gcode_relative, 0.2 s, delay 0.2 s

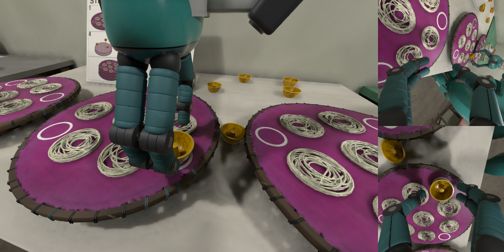R 312 17 865, 0 0 -100, -97 26 0, 60, tips 0 -39 145, 12 38 146, -12 38 147. L 403 439 921, 0 -71 -71, -1 -71 71, 45, tips 0 31 146, 12 -30 147, -12 -30 147. Base. Head 0 38. Camera 189 0 973, 79 0 -62, 0 -100 0

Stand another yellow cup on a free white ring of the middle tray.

T1 G91 G1 X33.7 Y-39.8 Z6.7 A0.0 B0.0 C0.0 S63.0
T2 G91 G1 X0.0 Y0.0 Z0.0 A0.0 B0.0 C0.0 S45.3
